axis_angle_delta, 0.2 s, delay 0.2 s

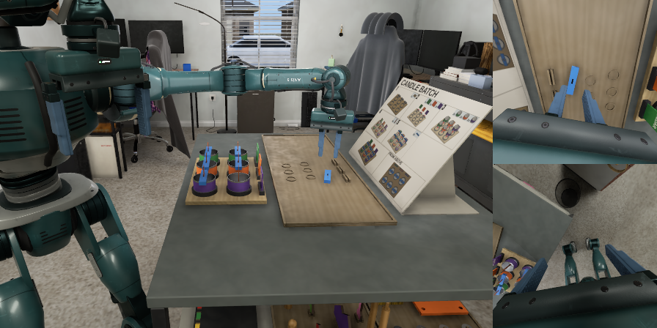R 417 1 275, 0 0 -100, 0 -100 0, 110. L 439 614 88, -1 0 -100, -88 -47 1, 30. Base. Camera 894 -210 430, -63 67 -38, 73 69 0

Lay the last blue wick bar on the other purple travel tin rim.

right position: 0.0 0.0 0.0; rotation: -0.39 0.85 -0.35 0.1
left position: 0.3 0.5 -4.4; rotation: 0.96 -0.25 0.13 1.0
base: 0.0 0.0 0.0
